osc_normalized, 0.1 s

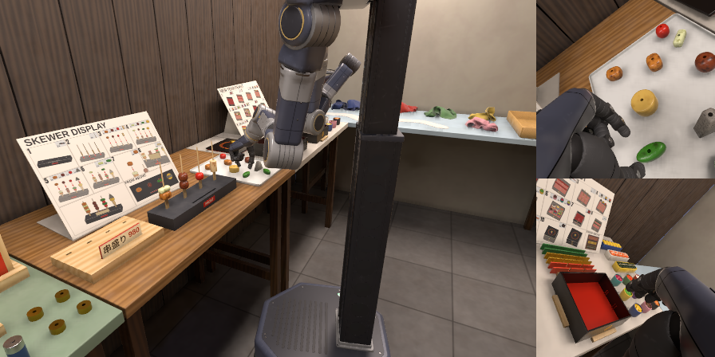R 41 -561 253, 15 -31 -94, 40 -85 34, 96, tips 15 -12 123, 21 106 124, 4 106 125, -13 107 122, -28 104 102. L 331 -176 58, -4 -10 -99, -95 33 0, 20, tips 15 -23 124, 15 -71 126, 7 -44 74, -10 -41 66, -21 -39 59. Base. Camera 40 967 497, 16 -91 -39, -99 -17 -1

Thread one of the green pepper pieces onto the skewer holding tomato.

[0.000, 0.000, 0.000, 0.000, 0.000, 0.000, -1.00, 0.000, 0.000, 0.000, 0.000, 0.000, 0.000, 0.000, 0.000, 0.000, 0.000, 0.000, 0.000, 0.000, 0.000, 0.000, -0.004, -0.017, -0.046, 0.000, 0.000, 0.000, 0.59, 0.000, 0.000, 0.000, 0.000, 0.000, 0.000, 0.000, 0.000, 0.000, 0.000, 0.000, 0.000, 0.000, 0.000, 0.000, 0.000, 0.000, 0.000]
